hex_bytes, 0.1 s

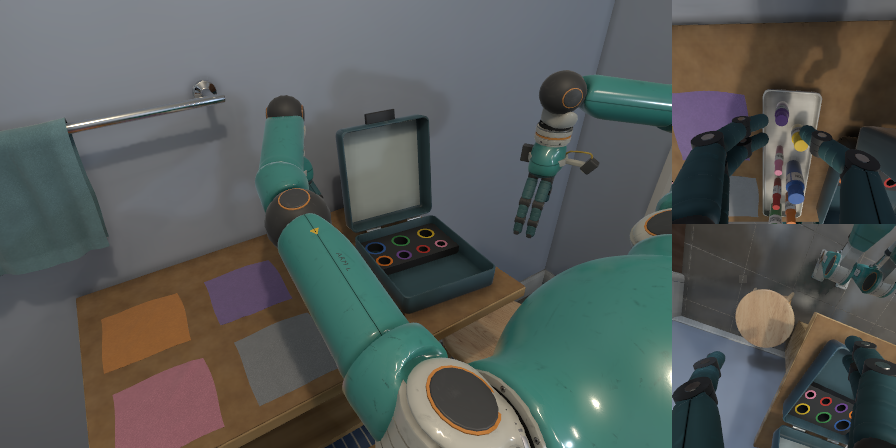R 373 462 742, 0 100 0, -58 -1 -81, 126, tips 0 -75 145, 12 74 146, -12 74 147. L -111 497 804, 0 100 -1, 90 1 44, 34, tips 0 26 145, 12 -25 147, -12 -25 146. Camera 593, -3 54 84, 100 5 0

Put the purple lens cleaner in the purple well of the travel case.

800800800800800800000800800800800800800800800800805802803800800800BB2800800800800800800800800800
